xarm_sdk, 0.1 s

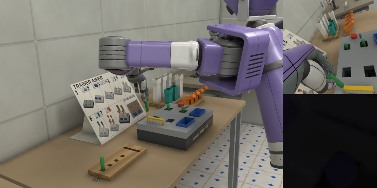R 528 -309 242, 0 0 -100, -26 97 0, 62, tips 15 8 125, 24 85 126, 6 85 126, -10 40 66. L 519 138 199, -7 -14 -99, -73 68 -5, 5, tips 15 -38 124, 24 -60 125, 6 -56 125, -10 -43 56. Base. Camera -437 885 563, 77 -58 -27, -62 -79 -4
right.set_servo_cartesian([528.1, -309.0, 242.4, -179.9, 0.1, -164.9])
right.set_gripper_position(553)
right.move_thumb(15.1, 7.8, 124.7)
right.move_index(24.3, 85.2, 125.9)
right.move_middle(6.3, 85.1, 125.8)
right.move_ring(-9.8, 40.2, 65.8)
left.set_servo_cartesian([519.5, 138.1, 199.4, -177.2, -8.5, -133.3])
left.set_gripper_position(43)
left.move_thumb(14.5, -37.7, 124.0)
left.move_index(23.5, -59.6, 125.1)
left.move_middle(6.2, -55.6, 124.8)
left.move_ring(-9.9, -42.9, 55.9)
base.move(0.0, 0.0, 0.0)

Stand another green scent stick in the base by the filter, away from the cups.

right.set_servo_cartesian([528.2, -309.3, 241.7, -180.0, 0.1, -164.9])
right.set_gripper_position(556)
right.move_index(24.3, 85.4, 125.9)
right.move_middle(6.2, 85.3, 125.9)
right.move_ring(-9.8, 40.4, 65.1)
left.set_servo_cartesian([539.7, 90.4, 204.4, -176.1, -9.8, -136.8])
left.set_gripper_position(0)
left.move_thumb(16.1, -51.2, 119.5)
left.move_index(22.4, -52.4, 123.0)
left.move_middle(6.3, -50.5, 123.0)
left.move_ring(-9.9, -43.0, 55.8)
base.move(0.0, -0.1, 0.0)
